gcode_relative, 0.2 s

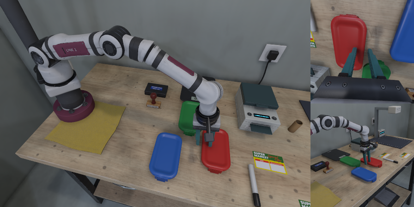R 369 -460 33, 10 -10 -99, -70 70 -14, 32. Camera 53 -642 567, 36 60 -72, 86 -52 -1

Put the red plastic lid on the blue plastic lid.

G91 G1 X0.0 Y0.0 Z0.0 A0.0 B0.0 C0.0 S0.1
